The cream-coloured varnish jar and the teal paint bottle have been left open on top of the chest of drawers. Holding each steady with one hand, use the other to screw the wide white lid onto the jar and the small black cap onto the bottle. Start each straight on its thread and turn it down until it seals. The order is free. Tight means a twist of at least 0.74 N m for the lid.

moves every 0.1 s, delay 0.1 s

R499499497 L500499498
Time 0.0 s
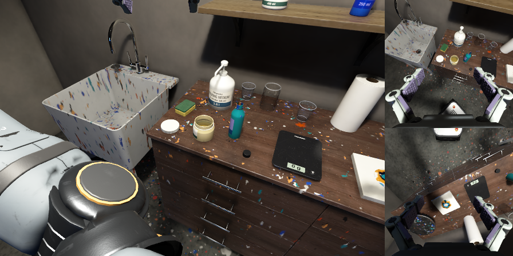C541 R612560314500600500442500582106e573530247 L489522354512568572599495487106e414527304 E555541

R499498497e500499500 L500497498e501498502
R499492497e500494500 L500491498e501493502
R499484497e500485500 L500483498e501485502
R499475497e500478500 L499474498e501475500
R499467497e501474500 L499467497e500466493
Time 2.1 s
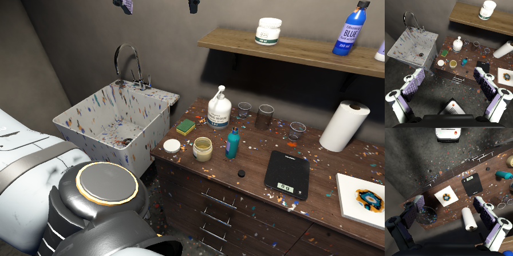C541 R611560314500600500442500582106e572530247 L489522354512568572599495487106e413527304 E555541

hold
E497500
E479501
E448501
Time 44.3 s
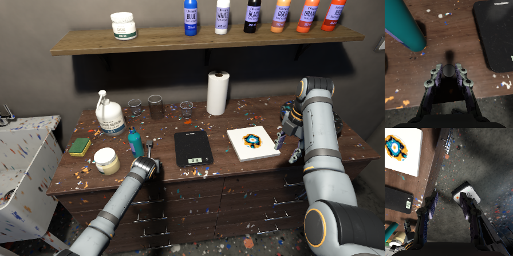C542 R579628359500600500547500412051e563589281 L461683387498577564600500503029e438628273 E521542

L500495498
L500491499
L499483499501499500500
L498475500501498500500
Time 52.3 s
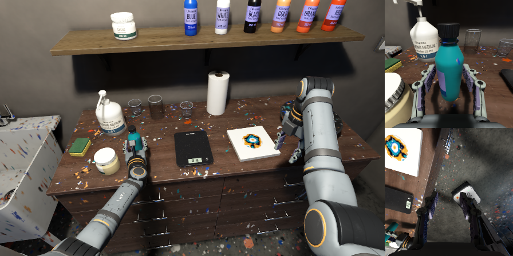C542 R579628359500600500547500412051e563589281 L438668407473517595596500527053e440627279 E521542

L500498498500500500490
L500498498500500500490
L500498498500500500490
L501496498500500500490
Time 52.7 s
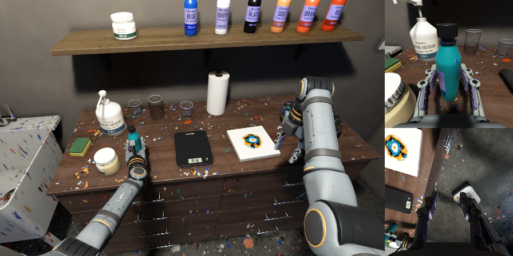C542 R579628359500600500547500412051e563589281 L438668407474517595596500527048e440627279 E521542

L501492498
L501485498
L500477499
L501471499
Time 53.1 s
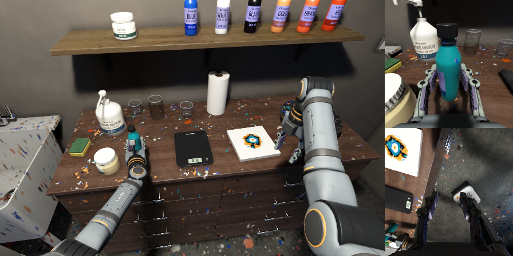C542 R579628359500600500547500412051e563589281 L438666407473518595596500527048e438627277 E521542

L501467499
L501469498
L500474498
L501481498
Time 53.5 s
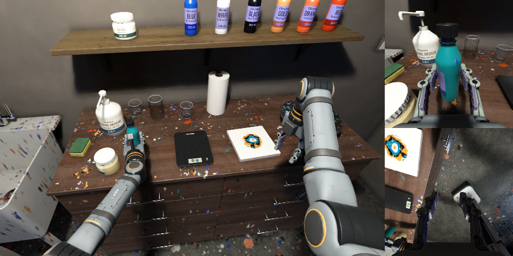C542 R579628359500600500547500412051e563589281 L438657407473518595596500527048e435627276 E521542

hold
hold
hold
hold
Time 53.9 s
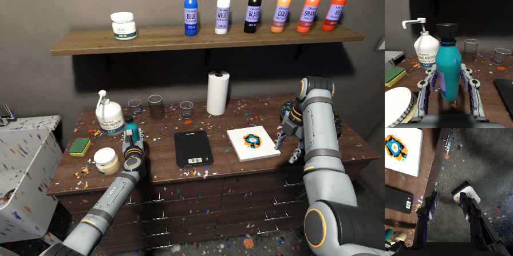C542 R579628359500600500547500412051e563589281 L439654407474518595596500527048e434626275 E521542

L502498499501502500500
L504498500501505500500
L509499501501509500500
L513499502500513500500
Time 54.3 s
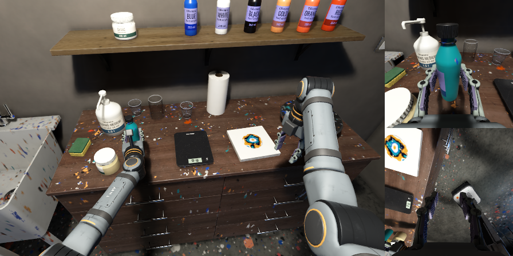C542 R579628359500600500547500412051e563589281 L439654407476517596597500524048e433626275 E521542

L519500502500518500500
L524499502500522501500
L528498501501525500500
L532496500501526500500
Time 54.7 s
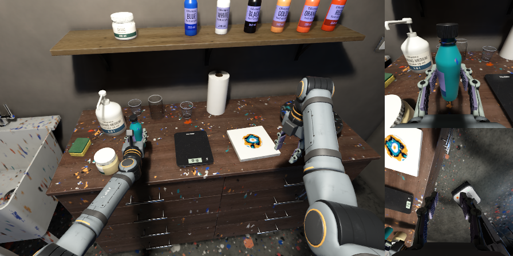C542 R579628359500600500547500412051e563589281 L445654409494517598600500506048e430625275 E521542

L535494498500527500500
L538491496500527500500
L542489494500527500500
L546487492500527500500
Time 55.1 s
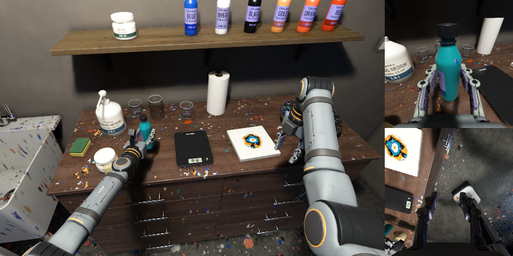C542 R579628359500600500547500412051e563589281 L455653409522517596598500478048e427624276 E521542

L553487490500527501500
L558486488500527501500
L564487485500526501500
L569488483500526500500
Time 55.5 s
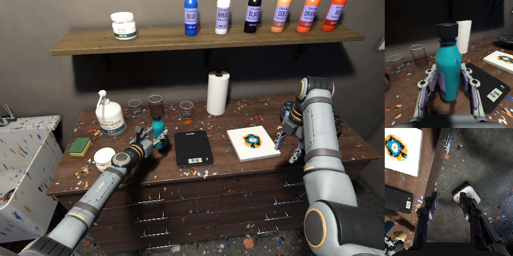C542 R579628359501600500547500412051e563589281 L471650406548517586587501451048e429623279 E521542

L572490481500525500500
L574493479500524500500
L575495477500522500500
L575498475500520500500
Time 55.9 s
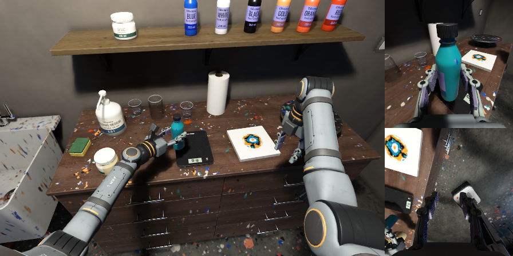C542 R579628359501600500547500412051e563589281 L493648401568517571572500431048e437625282 E521542

L574501473500519500500
L574503472500518500500
L573506471500517500500
L572508469500516500500
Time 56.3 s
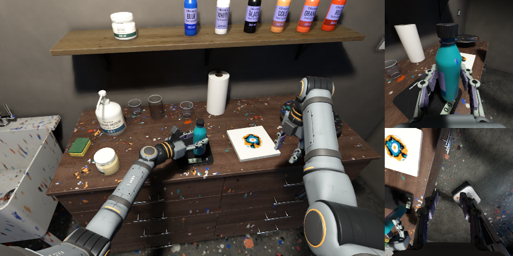C542 R579628359501600500547500412051e563589281 L515649393581518556557500418048e449626284 E521542

L571511468500515500500
L569513466500514500500
R497499499500499500500 L568514464500513500500
R493499502500498500500 L567516462500513500500
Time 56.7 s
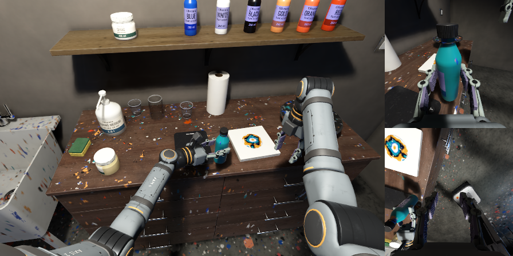C542 R579628359500600500547500412051e562589281 L536654384589518543543500410048e462625284 E521542

R488499505500497500500 L565516461500512500500
R485499507500497500500 L563516461500511500500
R483499508500496500500 L556513463500510500500
R482499507501496500500 L548511466500509500500
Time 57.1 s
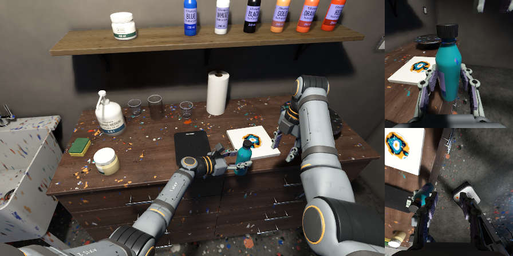C542 R575628361500600499549499413051e561586283 L556659373593517531532500405048e473623284 E521542

R483498506501496500500 L536507472500507500500
R486499504501497500500 L525505479500505500500
R490498502 L514501487
hold
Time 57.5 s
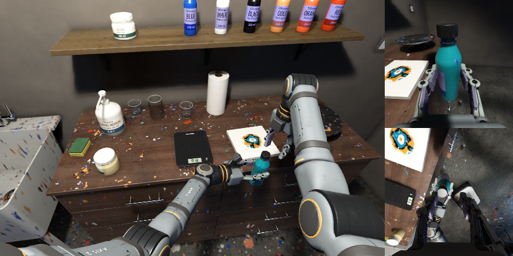C542 R570628364501600500553500415051e559584284 L568662365595517524525500403048e478621284 E521542

L502498496
hold
hold
hold
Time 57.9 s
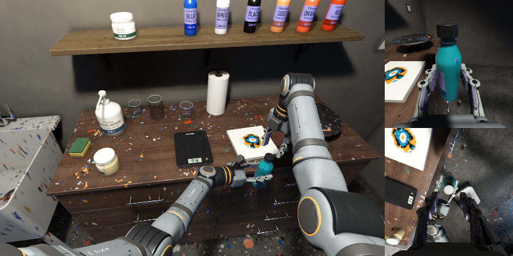C542 R570628364500600500553500415051e559583284 L569662364596517524524500403048e479621284 E521542

R500499497
hold
hold
hold
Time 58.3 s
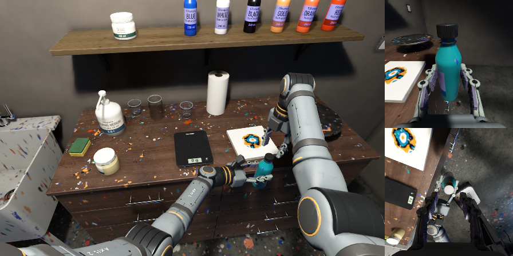C542 R570628364500600500553500415051e559583284 L569662364596517524524500403048e478621284 E521542

hold
R499499497
L498498499
hold
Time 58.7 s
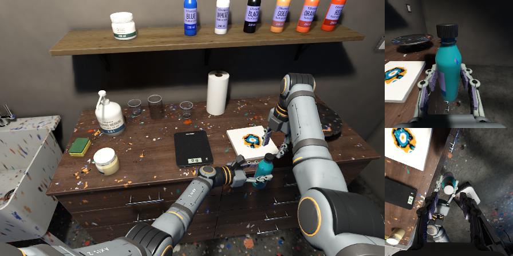C542 R570628364500600500553500415051e559584284 L569662364596517524524500403048e478621284 E521542

hold
hold
hold
R499501498
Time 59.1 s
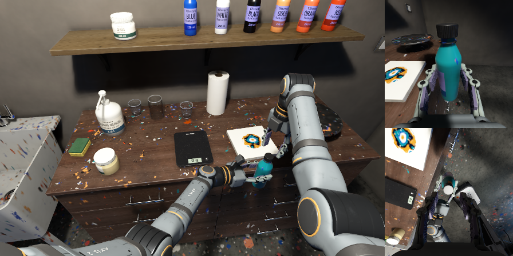C542 R570628364500600500553500415051e559584284 L569663364596517524524500403048e478621284 E521542

R499505498
R499511498
R499516497
R500520497
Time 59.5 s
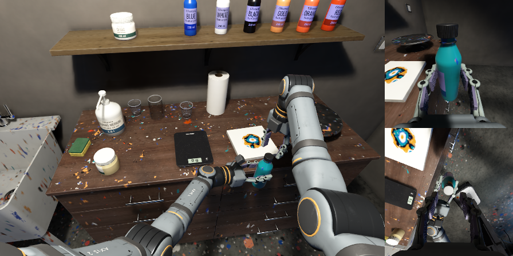C542 R569630364500600500553500415051e559584284 L569663364596517524524500403048e478621284 E521542

R500520498
R500517498
R499513498
hold
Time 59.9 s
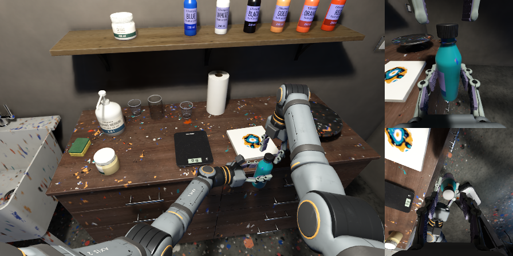C542 R569636365500600500553500415051e559585283 L569663364596517524524500403048e478621284 E521542

hold
hold
R499499497500499500460
R500499497500499500460
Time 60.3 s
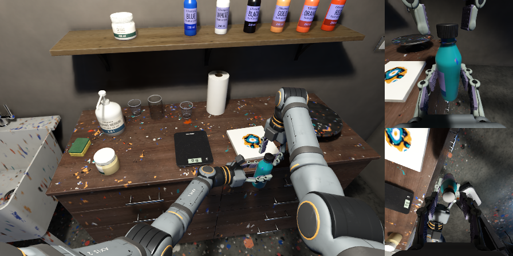C542 R569638365500600500553500415051e559585283 L569663364596517524524500403048e478621284 E521542

R500499497500500500460
R500498497500500500460
R499498497500500500460
hold
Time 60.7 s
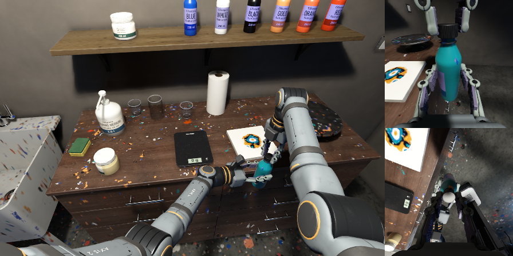C542 R569638365500600500553500415029e559585283 L569662364596517524524500403048e478621284 E521542

hold
hold
R500499497500501500500
R500500497500503500500 L500498498
R500500497500508500500
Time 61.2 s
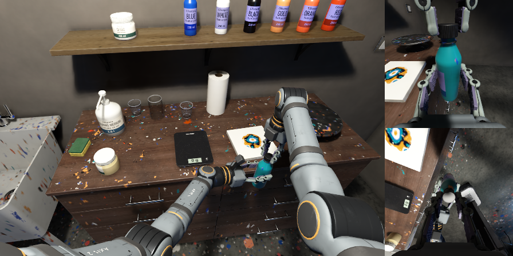C542 R569638365500600500553500415029e559585283 L569663364596517524524500403048e478621284 E521542

R500500497500520500500
R499500497500534500500
R499500497500550500500
R499500497500563500500
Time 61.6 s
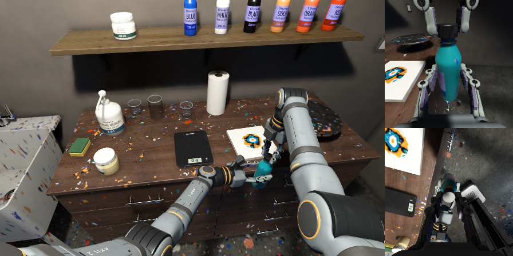C542 R569638365500600500533500406029e559585283 L569663364596518524524500403048e478621284 E521542

R499500497500572500500
R499500497501576500500
R499499497501577500500
R499499497500577500500
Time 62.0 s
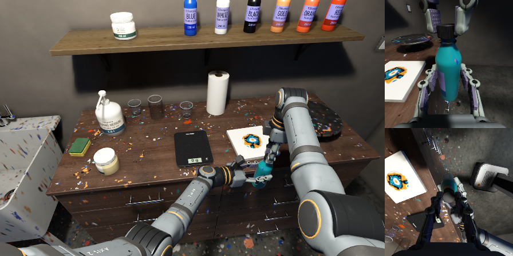C542 R569638365500600500460500408029e559585283 L569663364596517524524500403048e478621284 E521542

R499500497500578500500
R499500497500578500500
R499500497500578500500
R499499497500577500500
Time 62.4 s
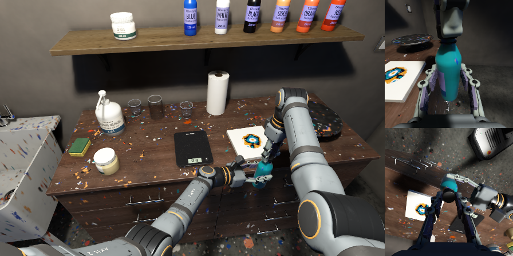C542 R569638365500600500405500468029e559585283 L569663364596517524524500403048e478621284 E521542

R499499497500577500500
R499499497500577500500
R499499497500578500500
R499499496500578500500
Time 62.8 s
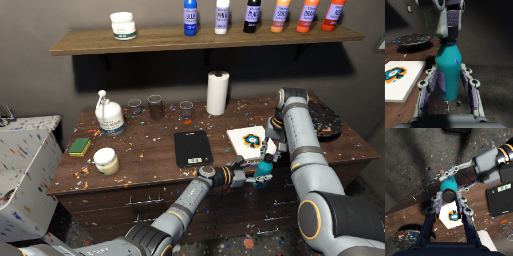C542 R569638365500600500412500548029e559585283 L569662364596517524524500403048e478621284 E521542

R499499496500578500500
R499499496500578500500
R499499497500577500500
R499499497500577500500
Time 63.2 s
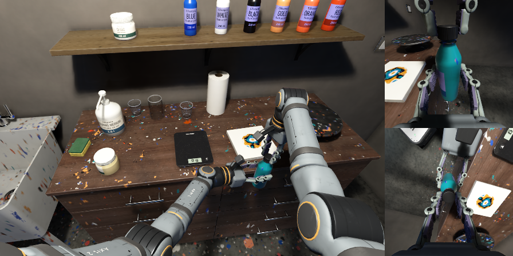C542 R570639365500600501477500597029e559586283 L569662364596517524524500403048e478621284 E521542

R499499497500575500500
R499498497500571501500
R499498497500561501500
R499498497500551501500
